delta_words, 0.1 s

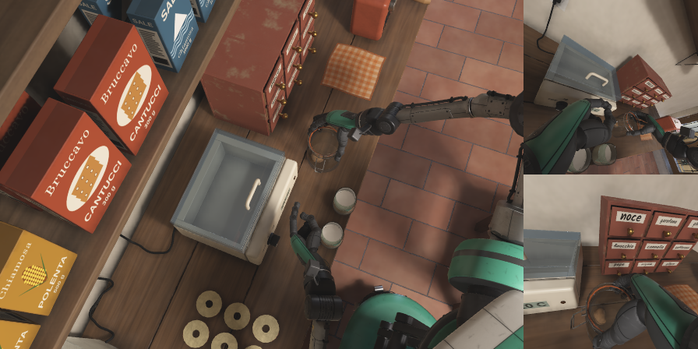R 70 1207 536, -36 88 -30, -64 0 77, 84, tips 14 -3 125, 21 96 125, 5 96 126, -13 92 122, -27 93 108. L 47 1106 308, 50 24 83, 85 -34 -41, 0, tips 33 -78 95, 29 -110 122, 5 -41 64, -10 -37 59, -22 -37 55. Camera 1305, -8 93 35, 100 8 0

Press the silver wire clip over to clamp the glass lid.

R left 2 down 2 near 4 cw 8 close 15t502529502i500482502m500487499r500497500l500502500 L left 3 down 30 away 26 tipnear 3 cw 7 tipright 5t501499500i500500500m500500500r500500500l500500501
